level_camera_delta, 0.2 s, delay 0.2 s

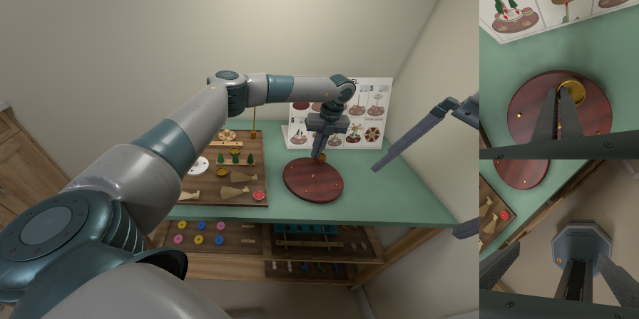R 290 258 191, -25 96 8, 60 22 -77, 128. L 295 502 566, 0 100 0, 99 0 -13, 6. Base. Head 40 43. Camera 568, 0 68 73, 100 0 0

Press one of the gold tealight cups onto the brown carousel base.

R500500500 L503504499500500499494 B500500500
